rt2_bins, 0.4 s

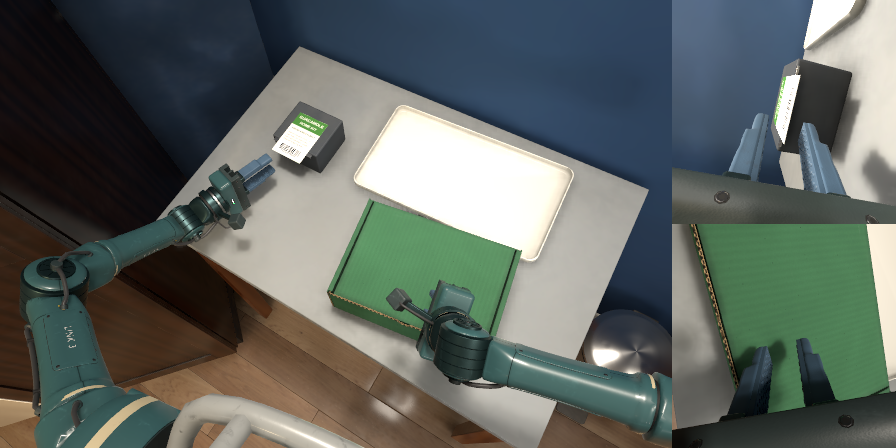R 420 -34 147, 45 25 -86, 89 -3 46, 24. L 608 386 87, 89 -44 -9, -9 2 -100, 29. Base. Camera 190 -40 946, 36 25 -90, 37 -92 -10

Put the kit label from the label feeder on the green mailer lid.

0 190 105 136 125 178 124 240 128 128 128 128 128 128 189 128 128 128
